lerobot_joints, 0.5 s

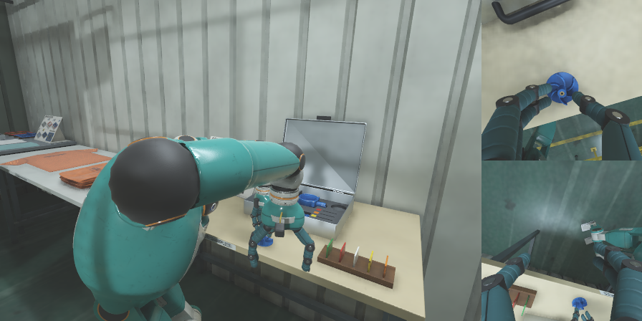R joints -16 118 47 129 -65 81 68, 328 -303 153, 0 0 -100, -96 28 0, 96, tips 0 -57 146, 12 56 147, -12 56 147. L joints 99 40 -71 121 -95 94 41, 358 21 46, 4 3 -100, 49 -87 0, 31, tips 0 24 145, 12 -23 146, -12 -23 147. Torso joints 436. Base. Camera 191 -789 511, 9 96 -25, 100 -9 1
{"right_j1.pos": -15.5, "right_j2.pos": 117.9, "right_j3.pos": 47.1, "right_j4.pos": 129.3, "right_j5.pos": -64.7, "right_j6.pos": 81.3, "right_j7.pos": 68.2, "right_grip.pos": 76, "right_thumb_x.pos": 0.0, "right_thumb_y.pos": -57.3, "right_thumb_z.pos": 145.5, "right_index_x.pos": 11.5, "right_index_y.pos": 55.9, "right_index_z.pos": 146.6, "right_middle_x.pos": -11.5, "right_middle_y.pos": 56.2, "right_middle_z.pos": 146.5, "left_j1.pos": 99.2, "left_j2.pos": 39.6, "left_j3.pos": -71.3, "left_j4.pos": 120.6, "left_j5.pos": -95.1, "left_j6.pos": 93.6, "left_j7.pos": 40.9, "left_grip.pos": 24, "left_thumb_x.pos": 0.0, "left_thumb_y.pos": 24.5, "left_thumb_z.pos": 145.2, "left_index_x.pos": 11.5, "left_index_y.pos": -23.1, "left_index_z.pos": 146.4, "left_middle_x.pos": -11.5, "left_middle_y.pos": -23.4, "left_middle_z.pos": 146.5, "t1.pos": 435.7, "forward.pos": 0.0, "left.pos": 0.0, "turn_left.pos": 0.0}

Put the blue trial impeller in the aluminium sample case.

{"right_j1.pos": -15.6, "right_j2.pos": 118.0, "right_j3.pos": 47.0, "right_j4.pos": 129.3, "right_j5.pos": -64.7, "right_j6.pos": 81.3, "right_j7.pos": 68.2, "right_grip.pos": 76, "right_thumb_x.pos": 0.0, "right_thumb_y.pos": -57.9, "right_thumb_z.pos": 145.5, "right_index_x.pos": 11.5, "right_index_y.pos": 56.7, "right_index_z.pos": 146.5, "right_middle_x.pos": -11.5, "right_middle_y.pos": 56.5, "right_middle_z.pos": 146.5, "left_j1.pos": 98.0, "left_j2.pos": 39.3, "left_j3.pos": -72.3, "left_j4.pos": 120.5, "left_j5.pos": -96.9, "left_j6.pos": 92.8, "left_j7.pos": 40.8, "left_grip.pos": 17, "left_thumb_x.pos": 0.0, "left_thumb_y.pos": 19.3, "left_thumb_z.pos": 145.0, "left_index_x.pos": 11.5, "left_index_y.pos": -17.9, "left_index_z.pos": 146.6, "left_middle_x.pos": -11.5, "left_middle_y.pos": -18.8, "left_middle_z.pos": 146.7, "t1.pos": 435.7, "forward.pos": -0.1, "left.pos": 0.0, "turn_left.pos": 0.0}
